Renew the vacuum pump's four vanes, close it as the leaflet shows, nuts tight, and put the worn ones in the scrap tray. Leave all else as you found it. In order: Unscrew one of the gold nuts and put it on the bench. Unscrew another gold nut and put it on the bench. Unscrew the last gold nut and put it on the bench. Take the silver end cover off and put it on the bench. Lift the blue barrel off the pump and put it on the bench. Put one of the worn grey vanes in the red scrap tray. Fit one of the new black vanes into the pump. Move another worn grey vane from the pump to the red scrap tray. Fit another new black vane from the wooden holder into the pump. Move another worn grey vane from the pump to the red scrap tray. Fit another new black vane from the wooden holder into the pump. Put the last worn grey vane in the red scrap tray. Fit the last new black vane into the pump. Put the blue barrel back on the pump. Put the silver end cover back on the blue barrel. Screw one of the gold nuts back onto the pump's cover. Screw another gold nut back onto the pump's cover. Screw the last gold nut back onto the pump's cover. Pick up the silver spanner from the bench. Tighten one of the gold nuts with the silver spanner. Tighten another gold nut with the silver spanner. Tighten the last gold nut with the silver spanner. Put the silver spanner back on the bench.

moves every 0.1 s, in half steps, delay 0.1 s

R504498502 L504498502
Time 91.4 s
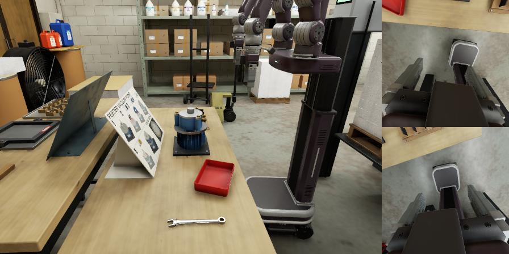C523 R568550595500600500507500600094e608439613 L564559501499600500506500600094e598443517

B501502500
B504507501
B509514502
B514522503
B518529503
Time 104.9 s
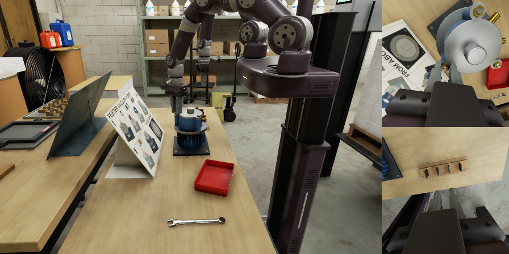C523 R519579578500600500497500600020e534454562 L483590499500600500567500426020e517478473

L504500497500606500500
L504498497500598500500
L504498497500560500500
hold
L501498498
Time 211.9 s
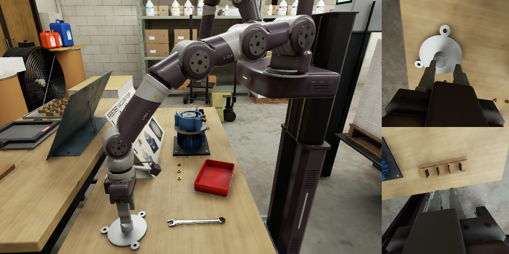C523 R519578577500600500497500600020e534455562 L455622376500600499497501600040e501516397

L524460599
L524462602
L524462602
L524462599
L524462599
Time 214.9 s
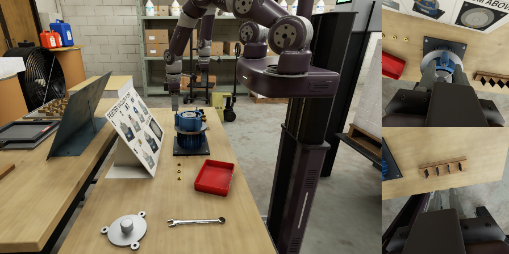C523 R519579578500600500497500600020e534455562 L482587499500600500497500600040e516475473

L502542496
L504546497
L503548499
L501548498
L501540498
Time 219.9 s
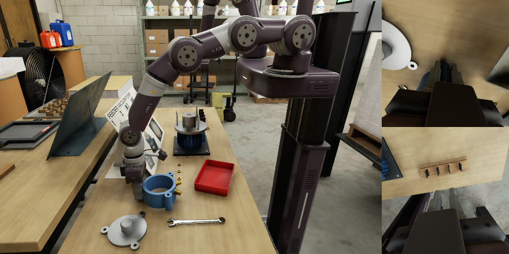C523 R519578578500600500497500600020e534455562 L456632403501600500496500600023e497521413

hold
hold
hold
L503498499
L503500499501500498520
hold
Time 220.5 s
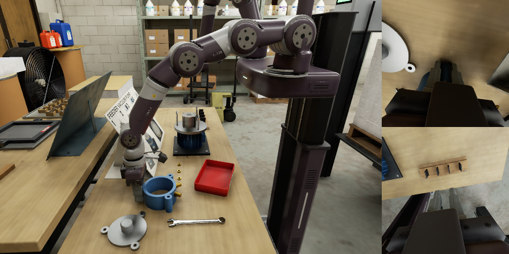C523 R519579578500600500497500600020e534455562 L456633404502600500496500600023e497521413

hold
hold
R502502496 L503492499
R494528477 L503468499
R484554456 L502442501
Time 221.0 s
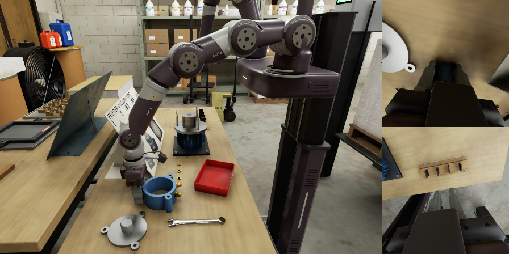C523 R519579577500600500497500600020e534455562 L456633404503600500496500600043e497521413

R482566448 L504432506500498500500
R481568445500498500500 L507434513500496500471
R481566445e468534493 L515438532498492499500e493428519
R482564446e464562466 L525444553499486497500e492428534
R487558455e466558469 L531450572500480500500
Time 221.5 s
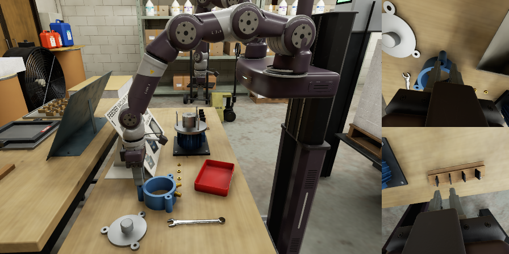C523 R514596564501600500496500600020e521470559 L458616407502600500493501600014e496502415

R489548468e471548481 L534454584500478500500
R495534484e482536491 L537456591501476498500
R498522495e489524499 L539458591501476498500e503470533
R503510499 L537458591500476500500e519452564
R503502499 L538456593500476500500e521456565
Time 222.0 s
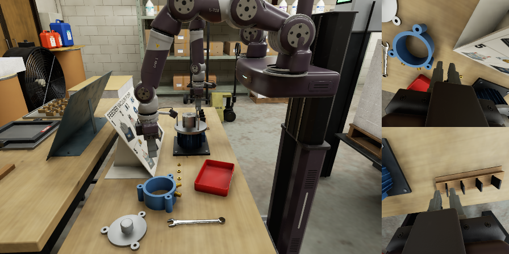C523 R511609557501600500496500600020e514482555 L467603432502600500470501595014e499482433

L539456591500476500500e524456564
L539458591500476500500e526460563
L537458591501476498500e529462562
L537458591501476498500e533466559
L537460591502476501500
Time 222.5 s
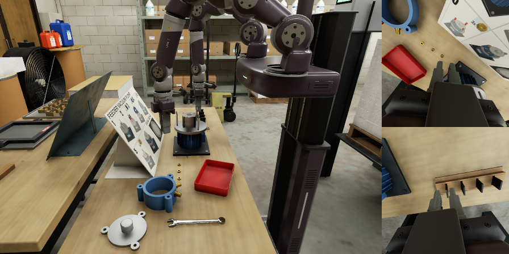C523 R511609557500600500496500600020e514482555 L476591457501600499449501586014e507471451

L540462590502476501500
L539472591501476498500
R501498498 L538484593501476498500
L536494588502478501500
L532502574502482501500
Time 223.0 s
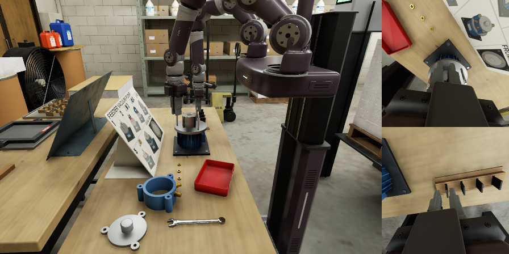C523 R511609557500600500496500600020e514482555 L485584480500600499433501574014e515467464

L520512544
L509518513503496499500
L503512499
L502504496
L503500499500500500500
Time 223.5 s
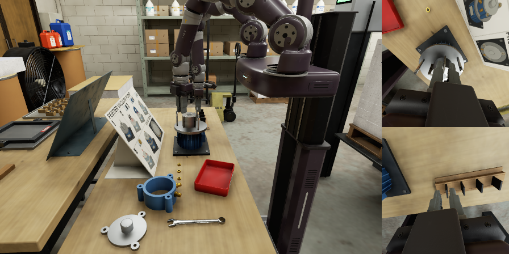C523 R511609557500600500496500600020e514482555 L489587491500600500426500568014e518470470

L503498499
hold
R503500499 L501500498
R505514498 L502510496
R508528497 L502518496
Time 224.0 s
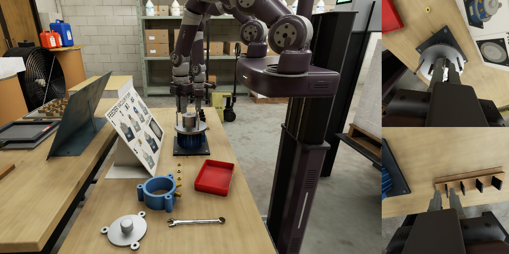C523 R511610557500600500496500600020e513483556 L489588491500600500426500568014e517471471

R510536498 L501524498500502500500
R507536499 L503526499
R505530498 L503526499
R505526498502502501500 L504524497
R505524498 L502512496
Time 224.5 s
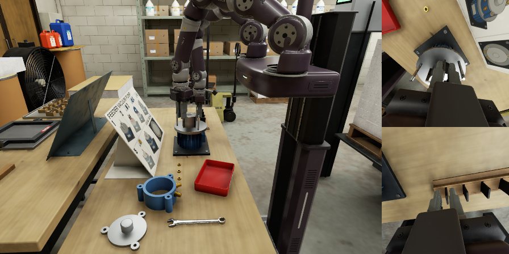C523 R512619557501600500496500600020e512491557 L489595491501600499427501568014e515475472

R504520497
R501510498 L503498499
hold
hold
R501498498499500502480 L501498498500500500486
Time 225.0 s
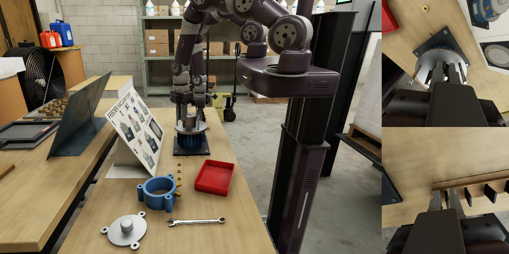C523 R513623557500600501497499600020e511496557 L489596491500600500427501568014e515477472

hold
R503498499500500500500
hold
hold
hold
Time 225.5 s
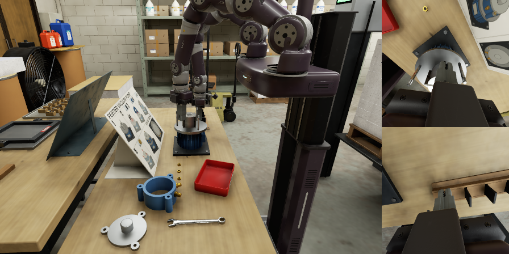C523 R513623557500600500497500600003e511496558 L489596491501600500427501568003e515477472

R501480498 L504470497
R500460496 L503442499
R499446488500496500500 L503432499
R496438478500490500500 L502432496
R489426461500482500500 L502434496
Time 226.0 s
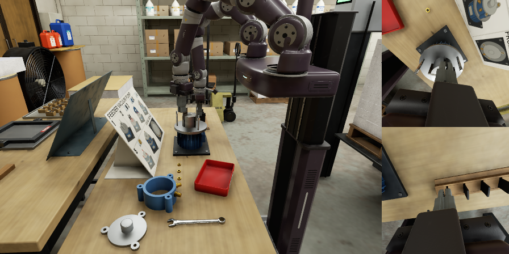C523 R512612555499600501494499600003e512485554 L489583491500600500427500568003e519466469

R484416447498476499500 L505438491498498499500
R484412443498474499500 L523460458495488493500
R483412444498474499500 L543486423490478484500
R482412442498474499500 L552498407488474480500
R482414442501474498500 L554504406486472479500
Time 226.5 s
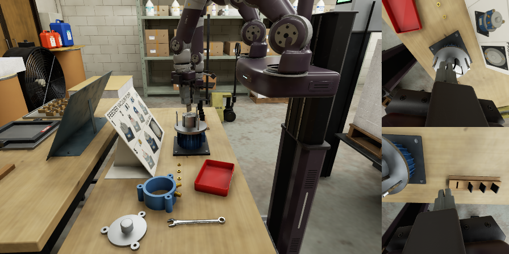C523 R507591542499600500473500596003e516467541 L495574480508600496420509560003e522458464

R482422437501474498500 L551520414485472481500
R482434430498474499500 L546538422485474481500
R475458418498474499500 L542556430488474480500
R469482406498474499500 L540566435488474480500
R466494400498474499500 L538570438488474480500
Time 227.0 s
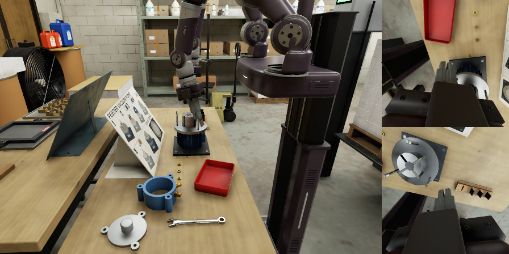C523 R501575524500600501450499587003e523451524 L508584458529595488412531535003e515463456

R467498396497474501500 L537572440489474481500
R467498396497474501500e497506467 L539572441489474481500e447578464
R470498400497474501500e492518445 L539570441492474480500e471544483
R475504413498478499500e490510466 L541570442495474479500e461586444
R481510432498484499500e486522461 L536566447497474480500
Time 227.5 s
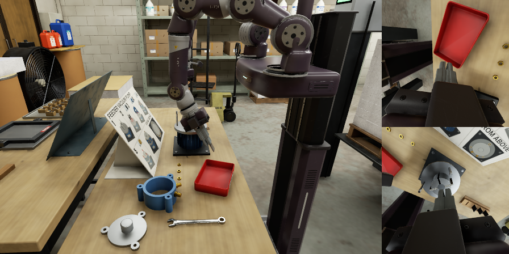C523 R491574497500600501431499572003e521454508 L517604442550586490414550509003e501484447

R488516462497490501500 L521540468496486489500
R497520487 L507512490497496496500
R504514502 L504498502
hold
hold
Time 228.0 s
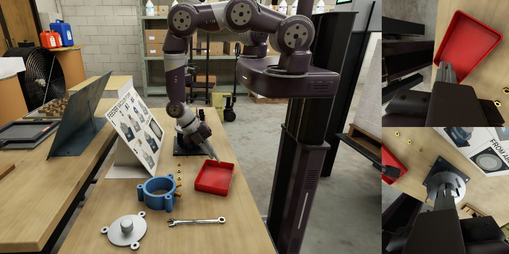C523 R489578490500600500427500568003e518459502 L521612436557582494418557500003e497496439

hold
hold
hold
L501498503
R501498503
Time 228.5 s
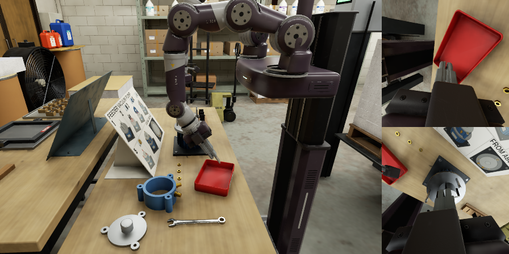C523 R489578490500600500427500568003e518459502 L521612436557582494418557500003e497496439

hold
hold
hold
R504504500 L503518499
R506510501 L504536497
R505512503 L504540497502500501500
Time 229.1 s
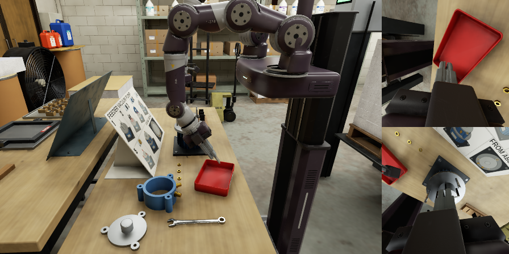C523 R489579490500600500427500568003e518459502 L521613436558582494418558500003e496498439

R505510503500502500500 L504538497
R506510501 L504532497
R506510501 L503524499
R504510500 L502512501
R502510501
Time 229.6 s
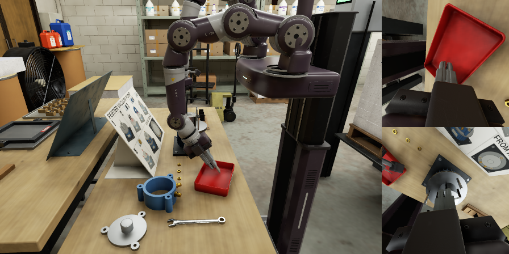C523 R490582491500600500427500569003e517461501 L521623435558582494418558501003e496508438

R502508501
R502506501
R502504501
hold
hold
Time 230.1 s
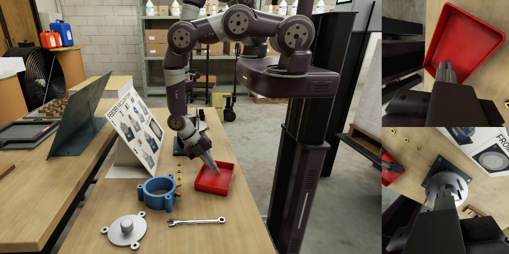C523 R490585491500600500427500569003e516463501 L521624435557582494418557501003e496508438

hold
hold
L502500501500500500511
hold
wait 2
R502500501 L502494501
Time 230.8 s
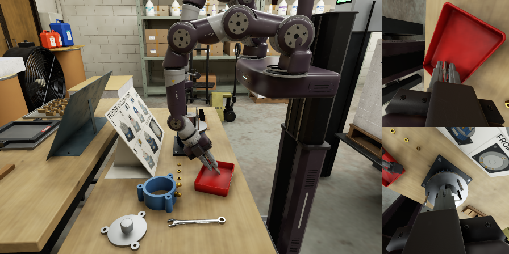C523 R490585491500600500427500569003e516463501 L521624435557582494418557501014e496508438

R504510502 L495470502
R504522502 L486444502
R502530501 L483434503499498502500
R502532501 L484436501500498504500
R504534500 L488442501503500513500
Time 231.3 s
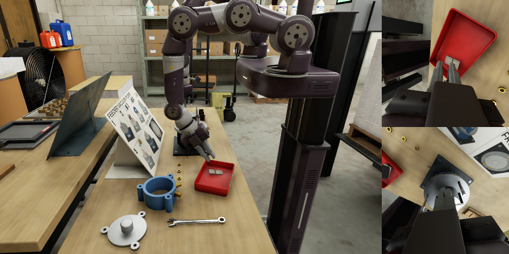C523 R490590491500600500427500569003e513467500 L518612435556583495417556500014e496498438

R503532499 L493452501503500520500
R502522501 L497472501502500514500
R504514502
R504506502
R504502504
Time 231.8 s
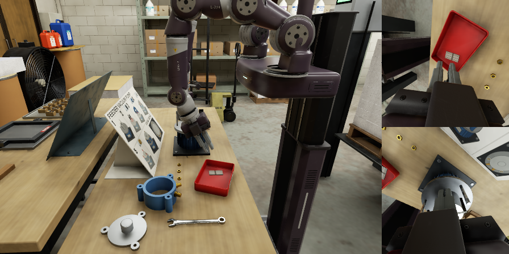C523 R490597491500600500427500569003e511473499 L516604436547588496412547501014e499485437

hold
hold
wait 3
L503498504
hold
hold
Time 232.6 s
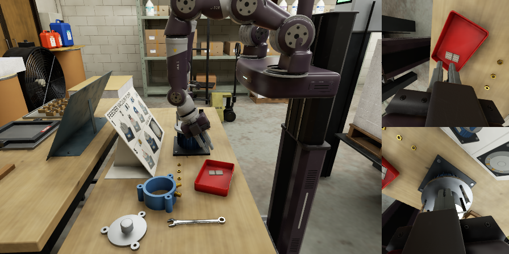C523 R490597491500600500427500569003e511473499 L516604436547588496412547501014e499485437

hold
R504500502
R502500501500500500511
hold
hold
hold
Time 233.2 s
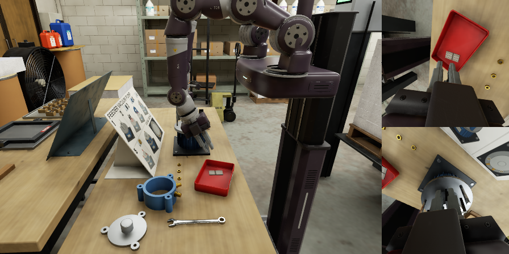C523 R490597491500600500427500569014e511473499 L516604436547588496412547501014e499485437

R503494499
R502474501
R504454502
R504446502
R506450510500502500506 L502496505501506503500
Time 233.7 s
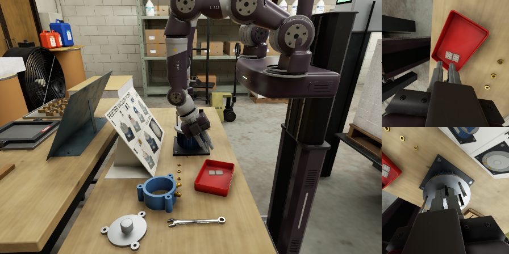C523 R490590491499600500427500569014e513469500 L516604436547588496412547501014e499485437

R520470544500512500500 L496484525510530507500
R534490582501522498500 L492470547520558510500
R542498602501526498500 L490464560523570512500
R543500605500526500500 L491462563523572512500
R544500603502526501500 L490462560524574510500
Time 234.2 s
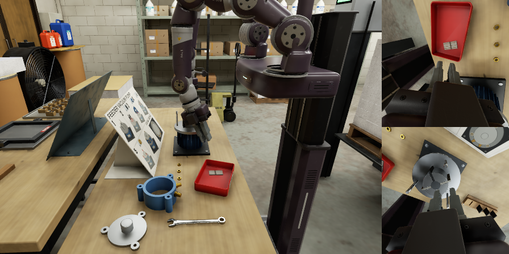C523 R498585509500600499439501579020e516461510 L514598446537593490419537545014e504478447

R543502600503526499500 L489464557522574509500
R543510596501526498500e510508577 L489464557522574509500e522480522
R540524594501526498500e522522576 L488464559523574507500e518480518
R537538591500528500500 L489464562521574508500e537464537
R538550589500528500500e488546586 L490468564518574509500e539472533
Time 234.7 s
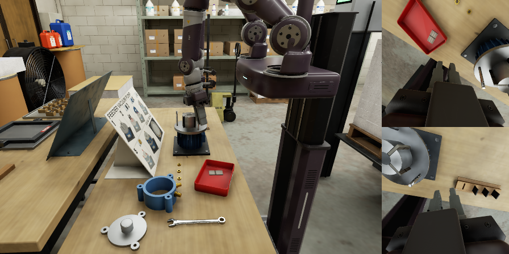C523 R509589535500600500461500592020e519462531 L511588463521597490469516593014e514466460

R535554585500526500500e487552592 L491480567516576508500
R533556586502526501500e499556591 L488488568516576508500
R535556585504526502500e513558590 L490492569516576508500e513498518
R537556582504526502500 L491496567516574508500
R534554575503524499500 L491500563513568509500
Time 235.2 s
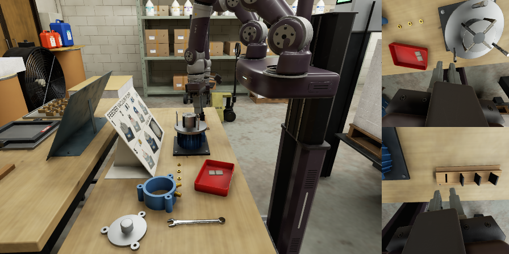C523 R519605559500600499484501599020e518476557 L508584482506600495539502592014e523462469

R530550565503522499500 L493506553511558510500
R517538538 L496514529506534505500
R505528512 L501518507
R501514498503502499500 L501512498
hold
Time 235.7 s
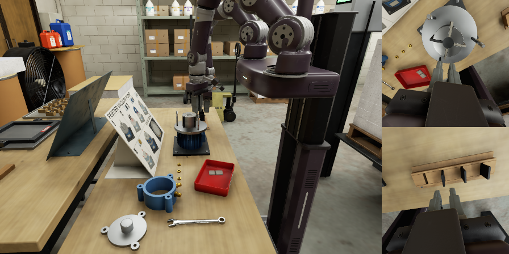C523 R524616570500600499497501600020e523488570 L506587492500600499568500573014e525465475

hold
hold
hold
hold
L500498496
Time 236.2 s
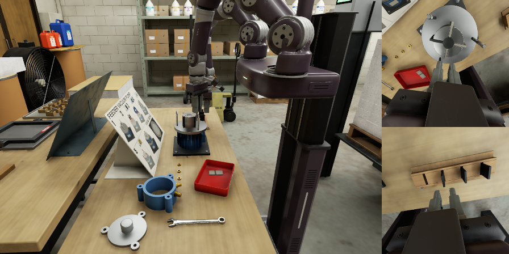C523 R524616570500600500497500600020e523489570 L506587492500600500568500573014e525465475

L501498494
hold
hold
hold
R501514498 L501510498
R501530498 L501520498
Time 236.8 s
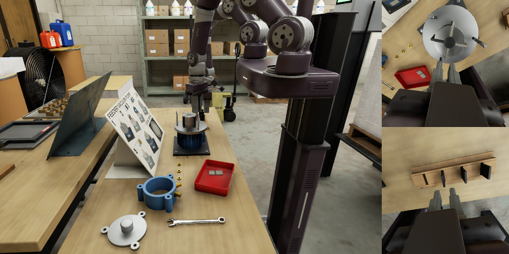C523 R524616570500600500497500600020e523489570 L506587491500600500568500573014e525465475

R501534498 L501526498
R501526498 L501526498
R501514498 L504526497
L504526497
L503514499502502501500
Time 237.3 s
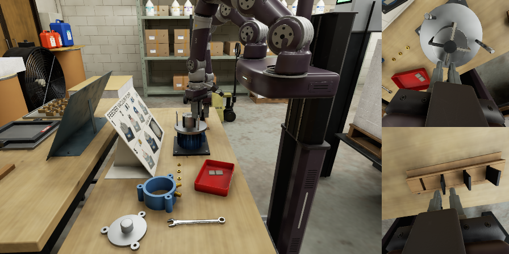C523 R523624570501600500497500600020e521496571 L506594491500600499568500573014e522471477

hold
L502498496
R503498499500498500480 L501498498500500500486
L501498498
hold
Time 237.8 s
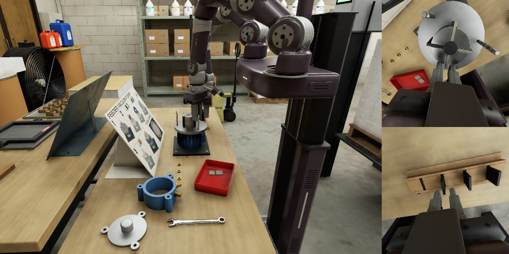C523 R523624570500600500497500600011e521496571 L506597491500600500569500573004e522473477

hold
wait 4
R502496496
hold
hold
hold
